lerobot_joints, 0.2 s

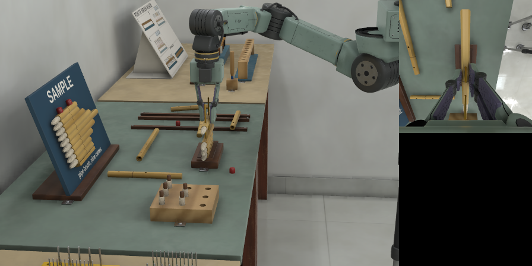R joints 39 105 -79 105 -72 96 158, 678 129 940, 0 0 -100, -100 -1 0, 15. Torso joints 617. Base. Camera 453 1819 1460, 14 -94 -32, -99 -14 -2
{"j1.pos": 39.1, "j2.pos": 105.2, "j3.pos": -79.1, "j4.pos": 105.3, "j5.pos": -72.5, "j6.pos": 96.0, "j7.pos": 158.3, "grip.pos": 13, "t1.pos": 617.0, "forward.pos": 0.0, "left.pos": 0.0, "turn_left.pos": 0.0}

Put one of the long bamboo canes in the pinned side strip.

{"j1.pos": 39.3, "j2.pos": 103.6, "j3.pos": -80.8, "j4.pos": 106.7, "j5.pos": -74.4, "j6.pos": 94.4, "j7.pos": 158.8, "grip.pos": 0, "t1.pos": 616.7, "forward.pos": 0.0, "left.pos": 0.0, "turn_left.pos": 0.0}
